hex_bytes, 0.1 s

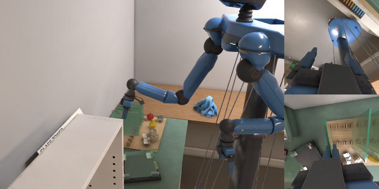R -98 847 1578, -23 97 -5, 12 7 99, 9. L 441 883 1150, 12 99 2, -14 0 99, 94. Base. Camera 1060, 1 40 92, 100 -2 0

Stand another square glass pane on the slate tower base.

7696FC7EE80D7DB7A7FF6800800800800800800000800800800
